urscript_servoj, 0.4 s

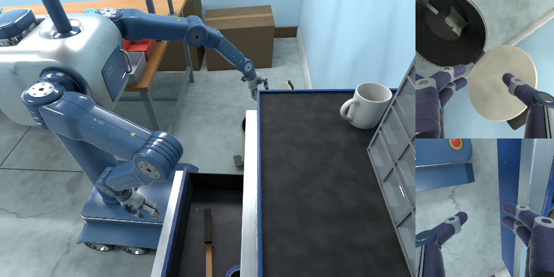R joints 80 16 134 -6 71 -9, 226 -268 572, 30 -3 -95, 95 -7 30, 54, tips 0 -36 145, 12 36 147, -12 35 147. L joints 78 22 39 -157 11 14, 677 483 560, 44 17 -88, 48 79 39, 55, tips 0 37 146, 12 -36 147, -12 -36 147. Torso joints 633. Camera 612 -705 1510, -16 66 -74, 99 12 -10
servoj([1.4019, 0.2805, 2.3322, -0.1040, 1.2441, -0.1494]) # right
rq_move(145) # right
set_thumb([0.000, -0.036, 0.145]) # right
set_index([0.012, 0.036, 0.147]) # right
set_middle([-0.012, 0.035, 0.147]) # right
servoj([1.3610, 0.3809, 0.6889, -2.7427, 0.1909, 0.2436]) # left
rq_move(143) # left
set_thumb([0.000, 0.037, 0.146]) # left
set_index([0.012, -0.036, 0.147]) # left
set_middle([-0.012, -0.036, 0.147]) # left
set_torso([0.633])

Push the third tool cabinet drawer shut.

servoj([1.4732, 0.2429, 2.2422, -0.0861, 1.1131, -0.1088]) # right
rq_move(144) # right
set_middle([-0.012, 0.036, 0.147]) # right
servoj([1.3542, 0.3795, 0.6768, -2.7575, 0.1963, 0.2615]) # left
rq_move(142) # left
